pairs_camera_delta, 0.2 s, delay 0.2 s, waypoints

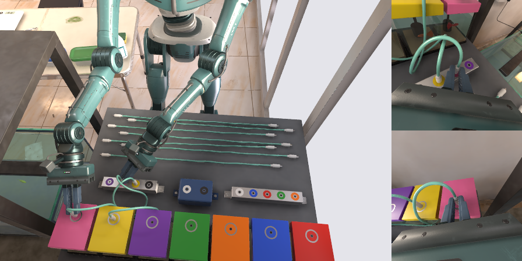R -336 216 724, 4 100 2, -100 4 -1, 10. L -239 159 878, -58 80 16, -71 -59 38, 10. Base. Camera 881, -1 -53 -85

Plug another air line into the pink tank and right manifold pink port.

R: position x=+2 y=+21 z=+34 rotation rx=+5.2 ry=+0.2 rz=-0.7 grip=-10 | L: position x=+10 y=+19 z=+30 rotation rx=+3.6 ry=+2.6 rz=-2.2 grip=-10 | base forward=+0 left=+0 turn_left=+0.0
